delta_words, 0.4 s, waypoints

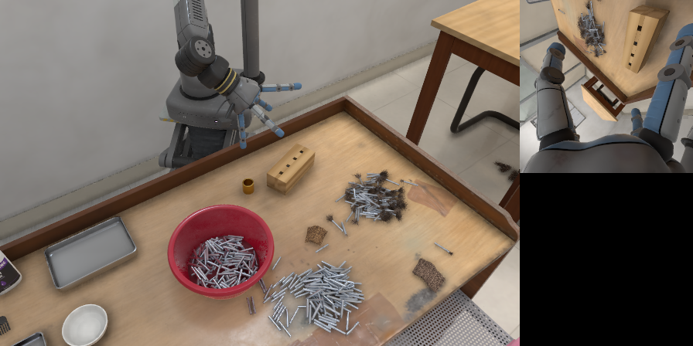R 25 603 748, 73 68 -7, -15 26 95, 126, tips 0 -73 123, 96 0 109, 0 73 123, -95 0 110. Camera 797, -1 72 69, 100 1 0

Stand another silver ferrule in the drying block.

done
